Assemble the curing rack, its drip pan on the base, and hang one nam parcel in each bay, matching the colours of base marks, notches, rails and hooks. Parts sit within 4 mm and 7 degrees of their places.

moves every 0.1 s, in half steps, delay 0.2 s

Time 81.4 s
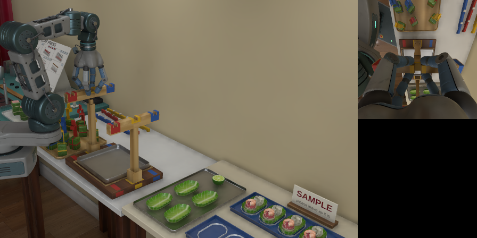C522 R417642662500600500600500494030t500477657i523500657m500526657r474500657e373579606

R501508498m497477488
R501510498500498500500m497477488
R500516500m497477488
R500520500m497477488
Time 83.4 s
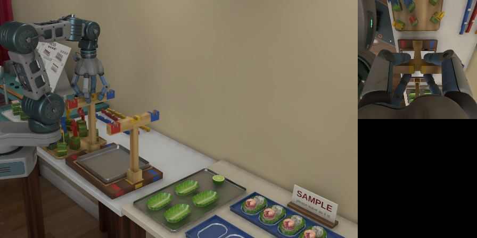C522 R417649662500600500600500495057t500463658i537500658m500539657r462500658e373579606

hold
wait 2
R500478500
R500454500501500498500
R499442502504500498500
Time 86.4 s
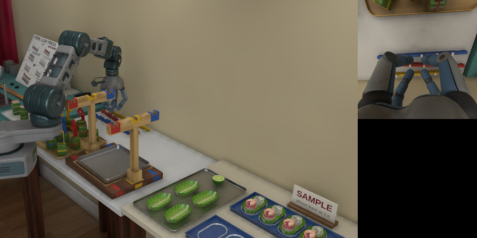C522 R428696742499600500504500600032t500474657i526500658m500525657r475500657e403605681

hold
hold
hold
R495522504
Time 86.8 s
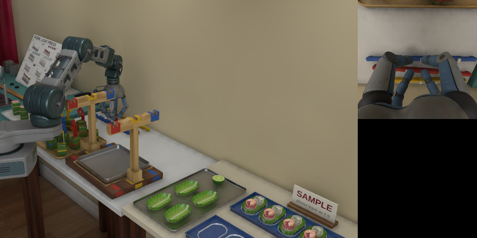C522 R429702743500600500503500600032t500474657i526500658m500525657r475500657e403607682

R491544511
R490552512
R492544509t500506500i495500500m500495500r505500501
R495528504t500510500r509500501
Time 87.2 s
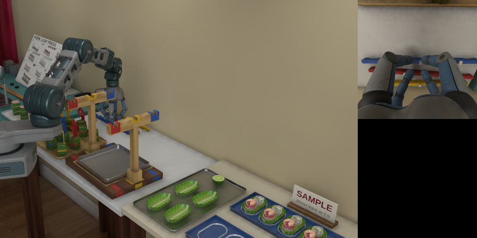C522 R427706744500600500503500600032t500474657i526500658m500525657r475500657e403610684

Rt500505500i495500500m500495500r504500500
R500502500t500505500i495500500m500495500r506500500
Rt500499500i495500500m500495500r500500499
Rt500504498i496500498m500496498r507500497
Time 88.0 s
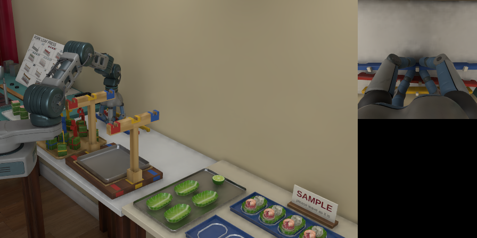C522 R426713745500600500503500600017t500482657i518500656m500519657r482500657e403613686

R500478500t500511495i485500492m500485492
R501454496
R504424479
R512402460
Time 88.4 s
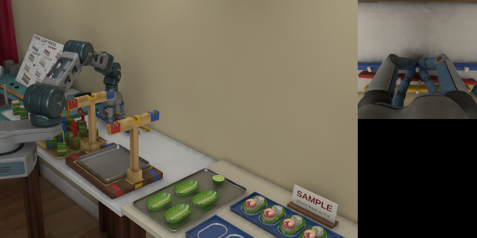C522 R426708745500600500503500600017t500482657i518500656m500518656r482500657e403610685

R518390440
R519388431
R519388427
R519386427
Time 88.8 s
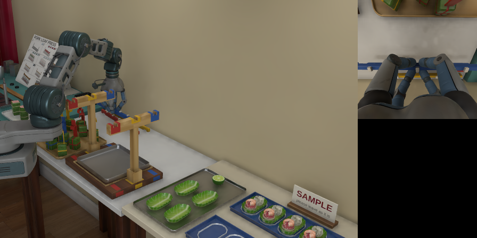C522 R429689736500600501503499600017t500482657i518500656m500518656r482500657e402601675

R521386428
R521386428
R521388428
R521388425
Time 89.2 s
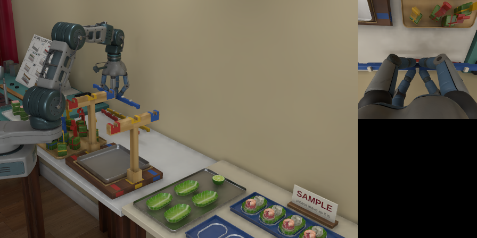C522 R435662719500600501503499600017t500482657i518500656m500518656r482500657e400587655

R523392422i486499493r518499490
R524396416e500488450
R528408406e500492445
R529426397499502502500i486499493r518499491
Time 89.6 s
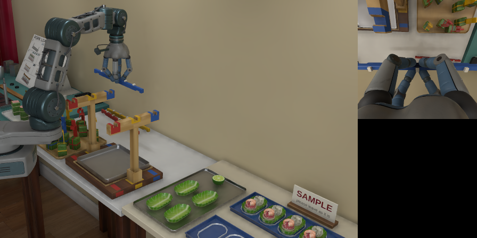C522 R440639702500600500503500600017t500482657i518500656m500518656r482500657e399583643

R530460388i486499493m499485492r518499491
R535492382500502500500i486499493m499485492r518499491
R537512374500502500500i486499493m499485492r518499491
R536520373498504499500i486499493m499485492r518499490
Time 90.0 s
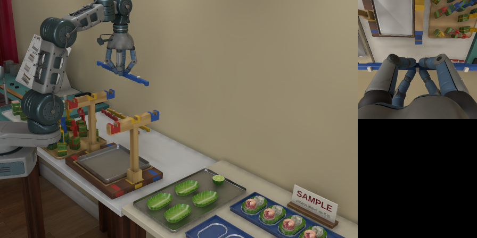C522 R447629679500600501504499600017t500482657i518500656m500518656r482500657e397580629

R533528380i486498493m499485492r518498490
R529534394i486498493m499485492r518498490
R520538429i486498493m499485492r518498490
R509538468i486498493m499485492r518498491
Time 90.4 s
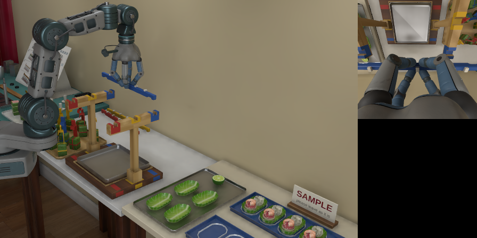C522 R455635654500600500506500600017t500482657i518500656m500518656r482500657e395579615

R503524492i486498493r518498491e495498504
R500510500i486498493m499485492r518498490
Ri486498493m499485492r518498490
Ri486498493m499485492r518498490
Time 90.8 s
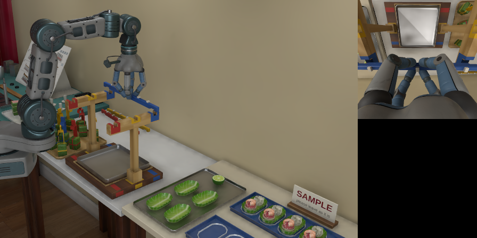C522 R457641650500600500506500600017t500482657i518500656m500518656r482500657e394579614

Ri486498493m499485492r518498490
R502502501499502502500i486498493m499485492r518498490
R502506501i486498493m499485492r518498490
R502514501500502500500i486498493m499485492r518498490
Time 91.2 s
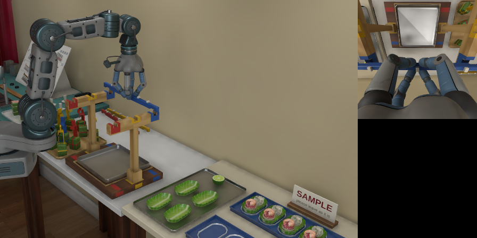C522 R457641650500600500506500600017t500482657i518500656m500518656r482500657e394579614

R500518500i486498493m499485492r518498490
R498522499i486498493m499485492r518498490
R500522500t500508496i489498495m499488494r514498493
R500514500t500503499i496499498m500496498r505499498
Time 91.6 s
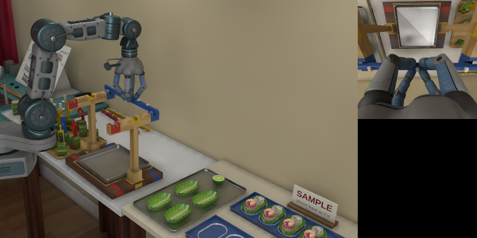C522 R457645650500600500507500600017t500482657i518500656m500518656r482500657e395579614

R500506500t500499500i501500500m500501500r499500500
Rt500497500i503500500m500503500r497500500
Rt500495500i505500500m500505500r495500500
Rt500487500i513500500m500513500r487500499
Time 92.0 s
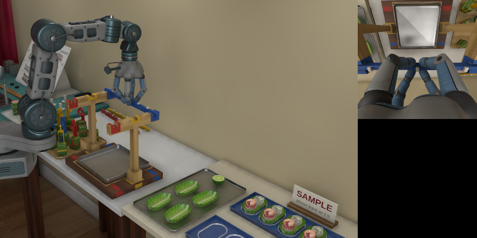C522 R457647650500600500507500600020t500480657i520500657m500520657r480500658e395579614

Rt500487500i514500500m500513500r487500499
R500496500t500492501i508500501m500508501r492500500
R500478500t500498500
R499454502501498498500
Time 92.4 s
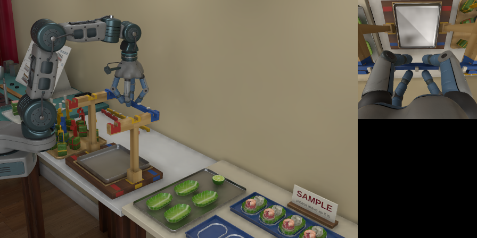C522 R457647650500600500507500600045t500468657i532500657m500532657r468500657e395579614

R498432511505490492500t500501500i499500500m500499500
R495420523508480484500t500504500i495500500m500495500r504500500
R488432559510470478500t500504500i495500500r505500500
R480452599510464478500t500505500i495500500m500495500
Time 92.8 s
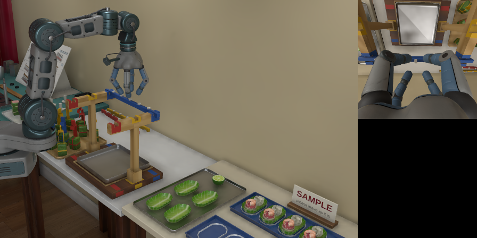C522 R457634652506600504500496600043t500469657i531500657m500531658r468500657e391578613

R476474623510462485500t500501499i498500499m500498499r502500499
R478486629509462489500t500505498i492500497m500492497r507500497
R478494624508460491500t500502500i496500499m500496499r504500499
R475502632508460491500t500506498i490500496m500490496r510500496
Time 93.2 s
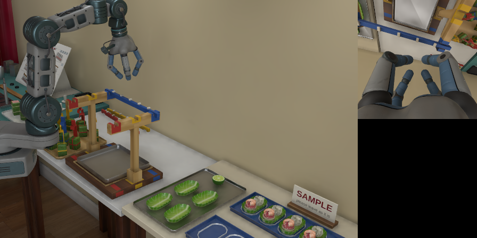C522 R452626676515598514472490596033t500473656i526500657m500526657r473500656e389578619

R477512631508460491500t500509496i487500494m500487494r513500494
R478522624508462491500t500498501i504500502m500504502r497500502
R479538620507462490500
R478556617502462489500e517514559
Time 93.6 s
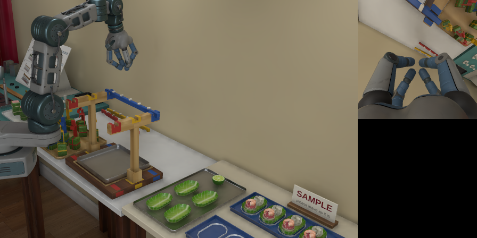C522 R446628703516596524445488583015t500481654i515500653m500515653r484500652e393579631

R481574605494462494500
R486590591485462497500
R490604582481462500500
R490614570480462501500
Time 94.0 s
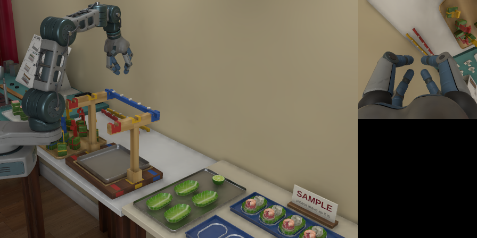C522 R441643726513596524423494564032t500474657i525500657m500526657r475500657e397583648

R493618558480462501500
R494620553482462502500
R494622553482462505500
R492622552482462505500
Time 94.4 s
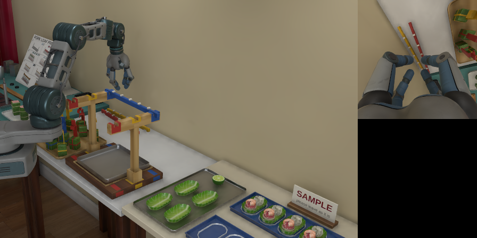C522 R438668740506599512408501540032t500474657i526500657m500526657r474500657e402593668

R493622551484464506500
R494616546487470506500
R499592528493482503500
R501564510
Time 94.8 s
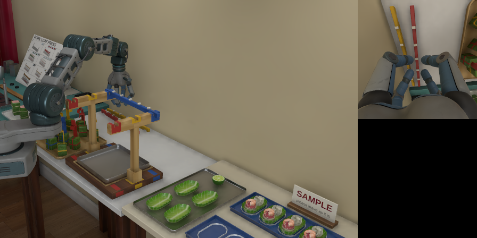C522 R435693750500600500401500514032t500474657i526500657m500526658r474500657e405610687

R501530498
R500510500
hold
hold
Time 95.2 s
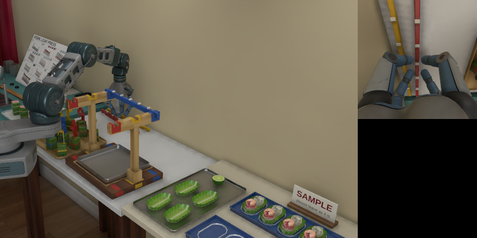C522 R435702752500600500401500511032t500474657i526500657m500526658r474500657e405615690

hold
hold
R495522504
R492544509
R492552512
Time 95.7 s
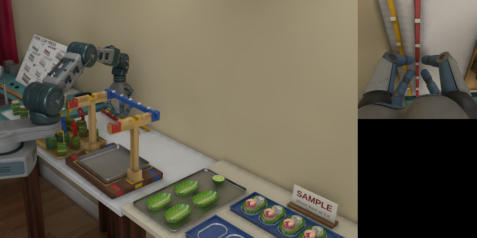C522 R435703752500600500401500511032t500474657i526500657m500526658r474500657e405615691

R493544510t500505500i495500500m500495500r505500500
R495526504t500510500
R499510502t500505500i495500500m500495500
Rt500505500i495500500m500495500r505500500
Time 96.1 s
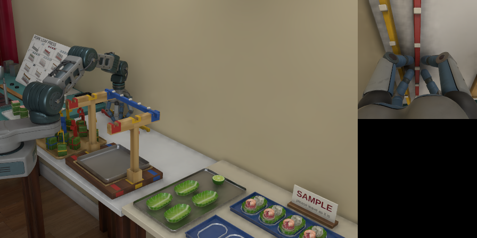C522 R433712754500600500401500511029t500476657i524500658m500524658r476500657e405620693

Rt500499500i499500500m500497500r505500500
Rt500501500m500499500r502500500
Rt500505498i492500496m500492496r506500497
Rt500510495i485500492m500486492r512500493
Rt500512494i480500490m500481490r517500491
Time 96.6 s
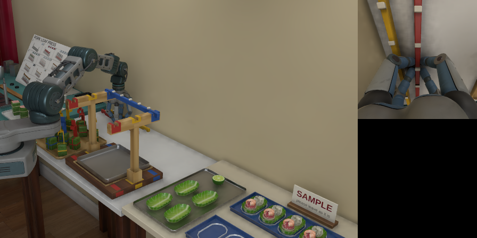C522 R433713754500600500401500511020t500481658i521500658m500521658r481500658e405620694

R500496500i482500491r516500491
R500478500
R501454496500502500500m500484492e498482484
R498428475500512500500
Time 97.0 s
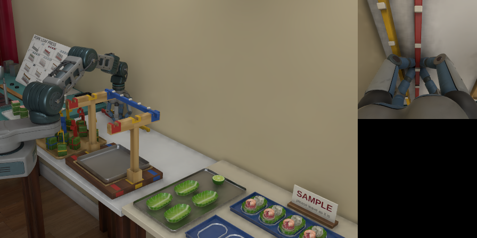C522 R433711754500600500401500511016t500483657i519500657m500518657r482500656e405619693

R496410452500526500500
R493402431500546500500
R492400418499564502500
R492400411499574502500
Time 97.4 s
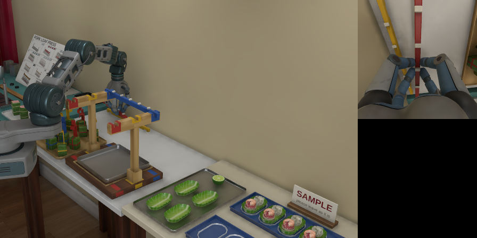C522 R433696747501600500403500525016t500483657i519500657m500518657r482500656e404611687

R490400410499576502500
R490400410499576502500
R492398411499576502500
R490398412499576502500
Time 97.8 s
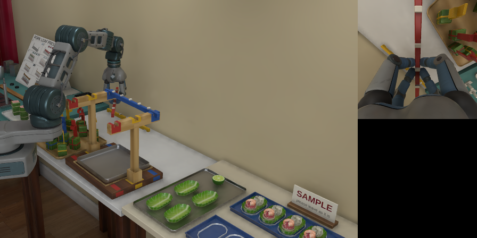C522 R432672726501600501434500575016t500483657i519500657m500518657r482500656e400590663

R490400412499576502500
R492402411499576502500
R492402406498578503500
R490406402498578503500
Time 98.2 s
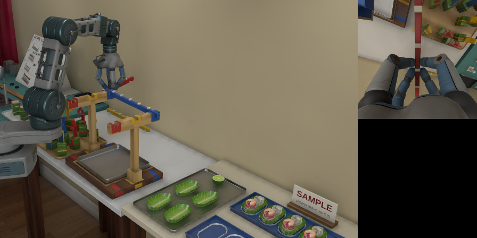C522 R430651708501600501484499599016t500483657i519500657m500518657r482500656e394581644

R490414398497576501500
R490426391497576501500
R489442382499576502500
R487468374499576502500
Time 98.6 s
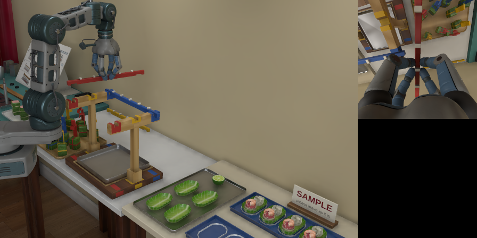C522 R429635689501600501533499594016t500483657i519500657m500518657r482500656e389578632

R486492369499576502500
R487508367499576502500e444508421
R487514367499576502500e442512428
R487516367499576502500e437514442
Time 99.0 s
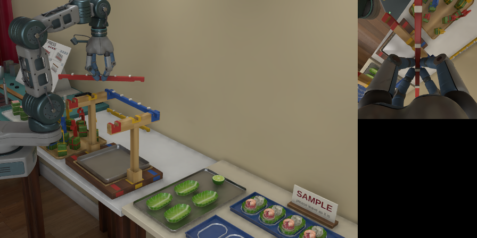C522 R428629662501600501578499563016t500483657i519500657m500518657r482500656e378578614

R487518370499574502500
R488524380497566501500
R491530394497552501500
R494536429499530502500
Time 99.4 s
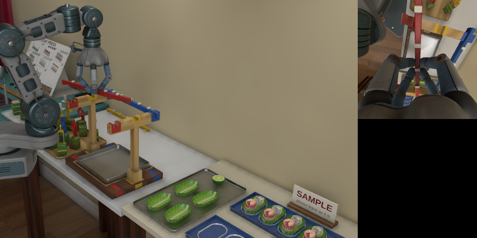C522 R425634631501600501600499507016t500483657i519500657m500518657r482500656e362581599

R496538466e487502487
R499526490e497498486
R499508497500500500500i484499492m501484492r515499492
hold
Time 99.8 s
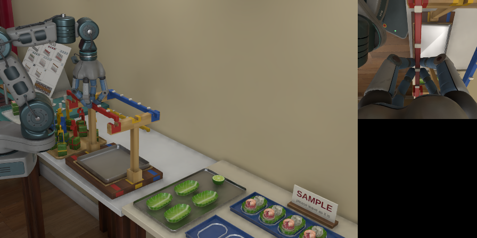C522 R425641621500600500600500494016t500483657i519500657m500518657r482500656e358582596

hold
R502502501500498500500
R503506502
R501514503500498500500
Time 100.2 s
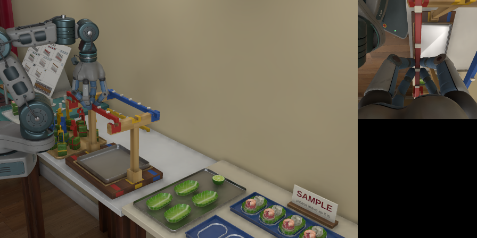C522 R425641622500600500600500494016t500483657i519500657m500518657r482500656e358582596

R499518502
R500522500
R500524500t500508496i488499494m501488494r512499494
R500518500t500503499i496500498m500496498r504500498
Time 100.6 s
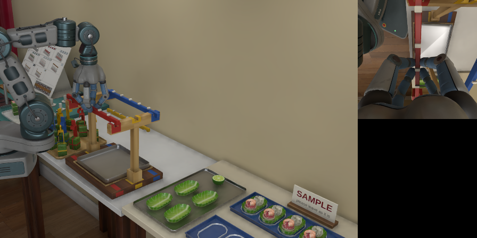C522 R425645622500600500600500495016t500483657i519500657m500518657r482500656e358582596

R500508500t500499500i501500500m500501500r499500500
Rt500497500i503500500m500503500r497500500
Rt500495500i505500500m500505500r495500500
Rt500487500i513500500m500513500r487500500
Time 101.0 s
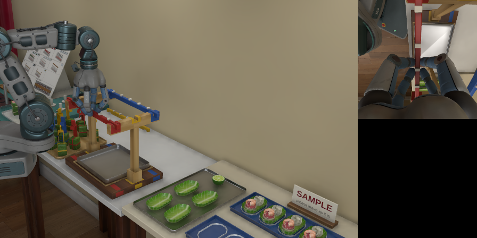C522 R425647622500600500600500495020t500481657i521500657m500520657r480500657e358582596

Rt500486500i513500500m500513500r486500500
R500496500t500491500i508500500m500508500r491500500
R500476500t500498500i502500500m500502500r497500500
R501450503
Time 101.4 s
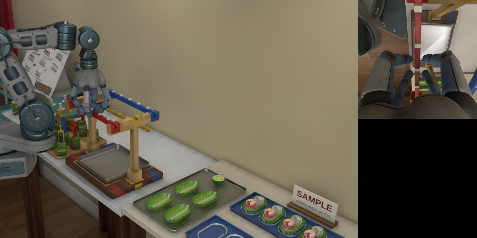C522 R425647622500600500600500495046t500467657i533500657m500532657r468500657e358582596

R501422510501500496500r501500501
R504404524501500491500t500504501i495500501m500495501r504500501
R508412560503496488500t500511500i489500500m500489500r511500500
R515434598504490486500t500506500i494500500m500495500r506500500
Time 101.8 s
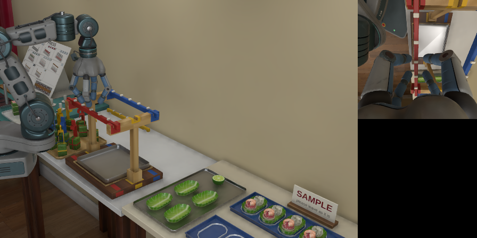C522 R425632624504600501600496495043t500469657i531500657m500531657r469500657e358582597

R520462623508478488500t500504499i494500498m500493498r508500498
R520480633509466489500t500503500i496500500m500496500r504500500
R519492635509462489500t500503499i495500498m500495498r505500498
R520498637509460487500t500507497i490500496m500490496r510500496
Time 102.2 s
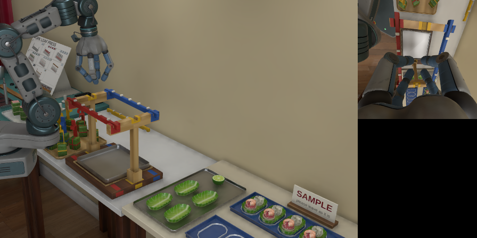C522 R428622648512599507599488510027t500476657i523500657m500523657r477500657e365581604

R519502639510460485500t500501500i499500500m500499500r501500500
R520502637508462484500t500504499i494500498m500494498r506500498
R519504635508462484500t500497502i503500502m500503502r497500502
R517508638507460483500t500503499i494500498m500495498r506500498
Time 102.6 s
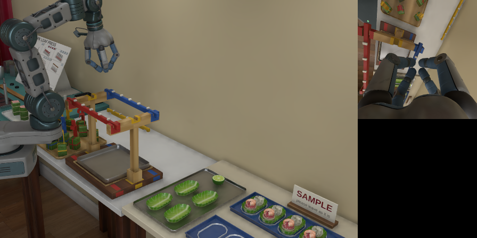C522 R432621677518597517591477535018t500481656i518500655m500518655r482500655e370579619

R520518633506462480500t500499501i501500501m500501501r499500501
R520532630506462480500t500505498i494500498m500494498r506500498
R519550625500462481500t500498502i505500503m500505503r494500503
R519566613498464482500
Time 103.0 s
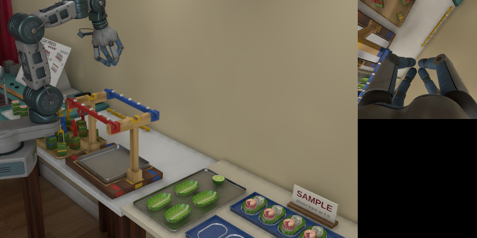C522 R435624702523594525577467555015t500482656i516500655m500516655r485500655e371578633

R516584604495464482500t500496502r494500503
R514596595492464483500r497500501
R513608583492464483500
R511616574489464483500
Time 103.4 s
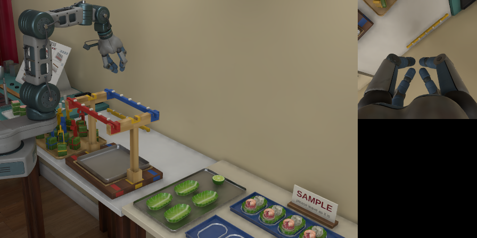C522 R438639726526592529555461574021t500480658i520500657m500520657r480500657e375577648

R508620568489464483500
R509620566489464483500
R509620566489464483500
R510620564489466483500
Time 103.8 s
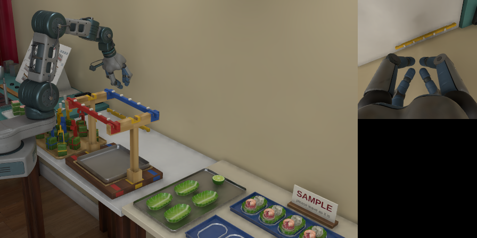C522 R440667744529591529526463589022t500479658i520500657m500520658r479500657e384582668

R509622563491468485500
R507618559492472487500
R504594538496482492500
R502566516
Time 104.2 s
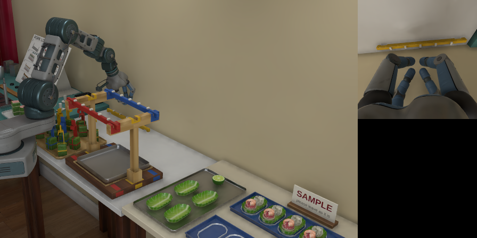C522 R441692757531590530501469595022t500479658i520500657m500520658r479500657e391593686

R502534501
hold
hold
hold
